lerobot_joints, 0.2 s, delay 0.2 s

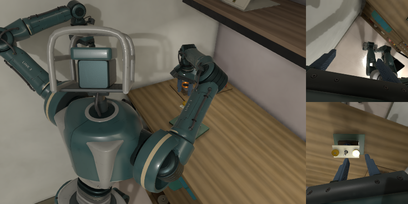R joints 120 -1 -127 62 -45 77 44, 532 2 210, 0 0 -100, -6 100 0, 43. L joints 21 130 3 111 135 -98 18, 282 389 373, 0 0 -100, 0 -100 0, 110. Torso joints 373. Base. Camera -349 -486 930, 62 48 -62, 61 -79 1
{"right_j1.pos": 120.2, "right_j2.pos": -1.2, "right_j3.pos": -126.7, "right_j4.pos": 62.3, "right_j5.pos": -44.9, "right_j6.pos": 76.7, "right_j7.pos": 44.2, "right_grip.pos": 39, "left_j1.pos": 20.8, "left_j2.pos": 130.5, "left_j3.pos": 2.5, "left_j4.pos": 110.9, "left_j5.pos": 135.4, "left_j6.pos": -98.2, "left_j7.pos": 17.5, "left_grip.pos": 100, "t1.pos": 372.9, "forward.pos": 0.0, "left.pos": 0.0, "turn_left.pos": 0.0}

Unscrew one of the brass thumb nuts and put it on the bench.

{"right_j1.pos": 118.9, "right_j2.pos": -1.2, "right_j3.pos": -127.1, "right_j4.pos": 61.9, "right_j5.pos": -45.8, "right_j6.pos": 76.0, "right_j7.pos": 85.9, "right_grip.pos": 39, "left_j1.pos": 20.8, "left_j2.pos": 130.5, "left_j3.pos": 2.5, "left_j4.pos": 110.9, "left_j5.pos": 135.4, "left_j6.pos": -98.2, "left_j7.pos": 17.5, "left_grip.pos": 100, "t1.pos": 372.9, "forward.pos": -0.2, "left.pos": 0.1, "turn_left.pos": 0.0}
